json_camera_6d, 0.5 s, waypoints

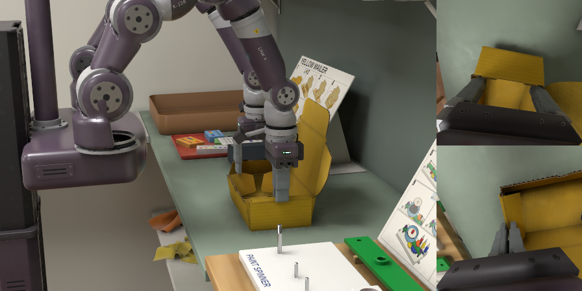R 135 106 1567, 2 97 26, -17 -25 95, 9. L 99 50 1766, 2 96 26, 99 -7 16, 92. Base. Camera 584, -2 -97 -26
{"right": {"position": [0.135, 0.106, 1.567], "rotation": [-0.985, 0.063, -0.160, -0.171, -0.253, 0.952], "gripper": 0.009}, "left": {"position": [0.099, 0.050, 1.766], "rotation": [-0.170, -0.257, 0.951, 0.985, -0.068, 0.158], "gripper": 0.092}, "base": [0.000, 0.000, 0.000]}

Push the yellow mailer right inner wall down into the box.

{"right": {"position": [0.134, 0.114, 1.569], "rotation": [-0.985, 0.057, -0.162, -0.171, -0.251, 0.953], "gripper": 0.000}, "left": {"position": [0.100, 0.060, 1.768], "rotation": [-0.170, -0.258, 0.951, 0.985, -0.064, 0.159], "gripper": 0.076}, "base": [0.000, 0.000, 0.000]}
